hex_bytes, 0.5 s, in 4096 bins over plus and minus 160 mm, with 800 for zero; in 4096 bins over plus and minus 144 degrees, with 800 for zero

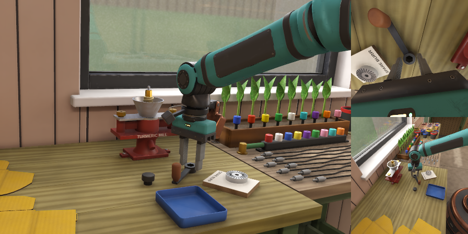R 64 348 964, 1 100 1, -77 0 64, 40. Camera 372, 2 23 97, 100 -7 0

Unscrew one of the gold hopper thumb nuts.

6BCA4336780580596AA38
